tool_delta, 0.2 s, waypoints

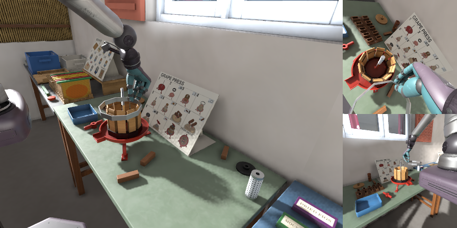R -135 309 719, -14 95 -26, 46 30 84, 0, tips 15 39 124, 24 52 125, 6 53 125, -10 43 56, -22 42 51. Base. Camera 569, 2 46 89, 100 -5 0

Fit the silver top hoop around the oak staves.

R539534445501501503501t503525489i497488495m499490495r500500500l501499500 B500500500
